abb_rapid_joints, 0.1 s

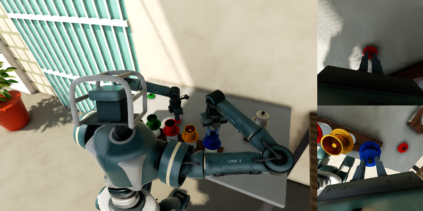R joints 125 72 -102 131 -68 99 26, 311 -274 207, 0 0 -100, 56 -83 0, 28. L joints 98 8 -112 80 -78 71 24, 482 -4 32, 1 0 -100, -70 -71 0, 11. Torso joints 325. Base. Camera -304 -409 964, 61 41 -67, 45 -88 -13
T_ROB_R: MoveAbsJ [124.5,72.4,-101.8,131.4,-68.4,99.1,25.8], vmax, fine, tool0;
T_ROB_R: g_MoveTo 28.3;
T_ROB_L: MoveAbsJ [97.9,7.9,-112.3,79.8,-78.3,70.6,23.8], vmax, fine, tool0;
T_ROB_L: g_MoveTo 11.5;
Set_torso [325.2];
Set_base [0.0,0.0,0.0];

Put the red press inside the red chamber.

T_ROB_R: MoveAbsJ [128.2,72.4,-102.5,129.0,-66.2,101.5,23.3], vmax, fine, tool0;
T_ROB_L: MoveAbsJ [100.5,8.5,-110.8,81.3,-76.6,72.8,24.2], vmax, fine, tool0;
T_ROB_L: g_MoveTo 7.6;
Set_torso [326.8];
Set_base [0.0,-0.1,0.0];
